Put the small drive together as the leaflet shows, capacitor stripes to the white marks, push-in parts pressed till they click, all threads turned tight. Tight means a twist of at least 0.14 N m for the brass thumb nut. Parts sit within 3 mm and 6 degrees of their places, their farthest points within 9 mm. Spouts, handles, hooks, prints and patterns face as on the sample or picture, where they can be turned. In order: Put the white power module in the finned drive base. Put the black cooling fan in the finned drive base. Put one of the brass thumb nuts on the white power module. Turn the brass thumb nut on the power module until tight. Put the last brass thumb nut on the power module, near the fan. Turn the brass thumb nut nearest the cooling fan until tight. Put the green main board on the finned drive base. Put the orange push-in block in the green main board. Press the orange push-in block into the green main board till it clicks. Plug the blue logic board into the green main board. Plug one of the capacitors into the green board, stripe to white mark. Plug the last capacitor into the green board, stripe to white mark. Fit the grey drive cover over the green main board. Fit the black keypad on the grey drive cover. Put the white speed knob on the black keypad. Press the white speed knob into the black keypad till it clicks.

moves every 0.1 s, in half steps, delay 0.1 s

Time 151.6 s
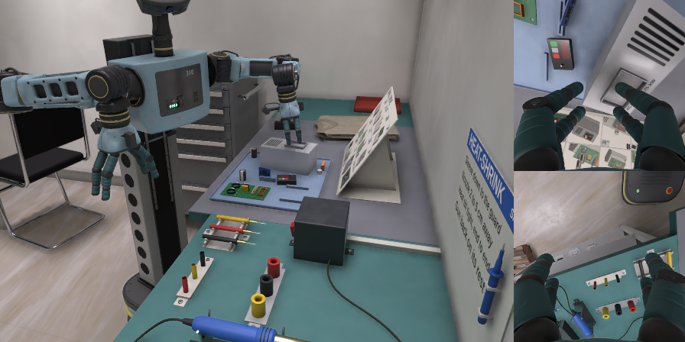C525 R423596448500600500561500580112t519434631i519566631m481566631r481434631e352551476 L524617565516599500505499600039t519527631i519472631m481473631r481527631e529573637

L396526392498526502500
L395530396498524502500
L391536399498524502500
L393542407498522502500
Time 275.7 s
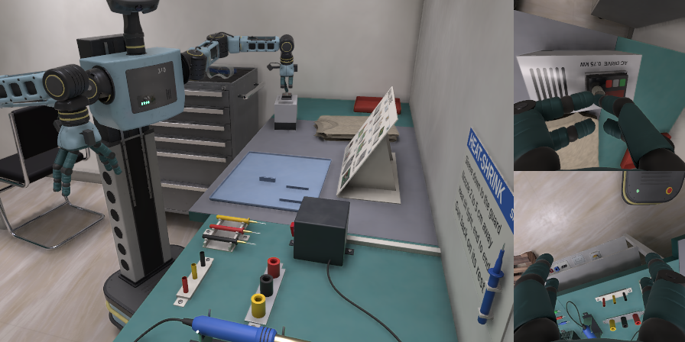C525 R399596454500600500561500580112t519434631i519566631m481566631r481434631e329552482 L533608715503597522511477597000t501499632i519487606m481488606r481513605e457555698

L499460508458500503500
L496462503468500501500t500501500
hold
L496490499t500500499
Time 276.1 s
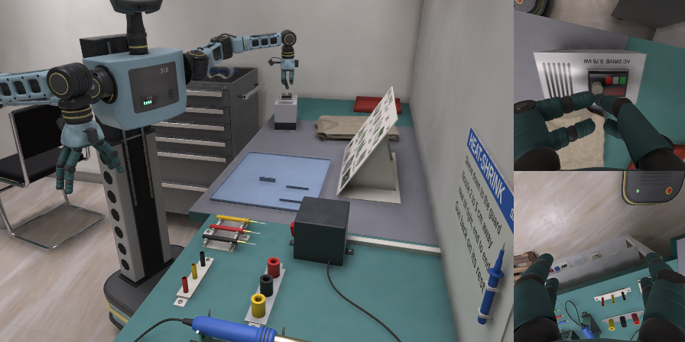C525 R400596455500600500561500580112t519434631i519566631m481566631r481434631e329552482 L534603716500600502511498599000t501500633i519487606m481488606r481513605e459556698

hold
hold
hold
hold
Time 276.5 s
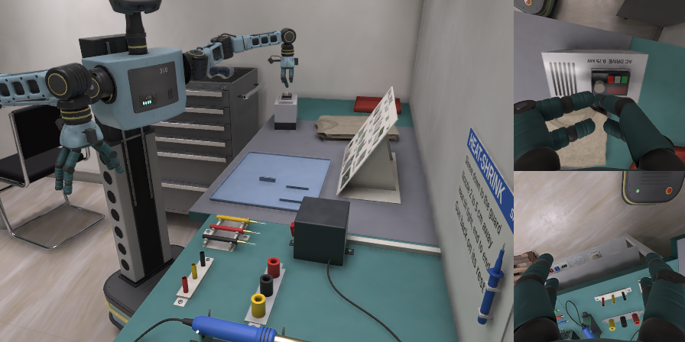C525 R400596455500600500561500580112t519434631i519566631m481566631r481434631e329552482 L534602716500600500512500599000t501500632i519487606m481488606r481513605e459556698

Lt501503501i500498503m500498503r500502503
Lt505519505i500488515m500488515r500512515
Lt511542506i500468525m500468525r500532525
Lt514555499i500457522m500456522r500543522
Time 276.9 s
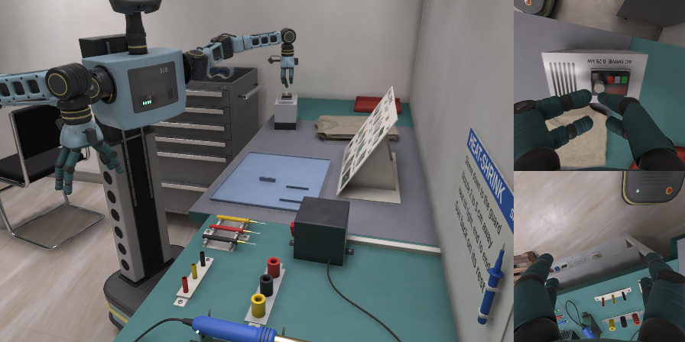C525 R400596455500600500561500580112t519434631i519566631m481566631r481434631e329552482 L534602716500600500512500599013t504511636i519481614m481482614r481519614e459556698

Lt512545494i500462512m500462512r500538512
Lt507528493
Li500486499m500486499r500514499
hold
